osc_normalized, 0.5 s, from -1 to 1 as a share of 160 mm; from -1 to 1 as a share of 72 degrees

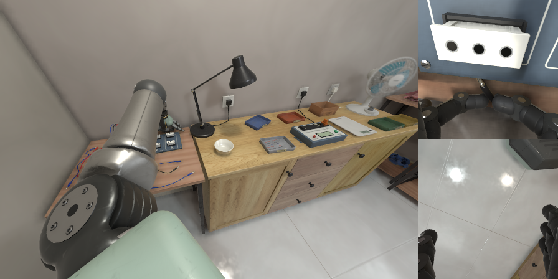R 322 -411 -5, 0 0 -100, 0 100 0, 126, tips 0 -75 145, 23 74 147, 0 74 147, -23 74 147. L 479 823 -3, 20 20 -96, -87 49 -7, 3, tips 0 14 128, 23 -96 135, 0 -7 129, -23 -81 144. Base. Head 45 38. Camera 114 61 551, 55 56 -62, 71 -71 0

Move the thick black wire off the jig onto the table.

[0.000, 0.000, 0.000, 0.000, 0.000, 0.000, -1.00, 0.000, 0.000, 0.000, 0.000, 0.000, 0.000, 0.000, 0.000, 0.000, 0.000, 0.000, 0.000, 0.015, -0.057, 0.000, -0.001, -0.005, 0.048, 1.00, 0.000, 0.013, 0.009, 0.000, -0.030, -0.022, 0.000, -0.014, 0.012, 0.000, -0.050, -0.028, 0.000, 0.000, 0.000, 0.000, 0.000]
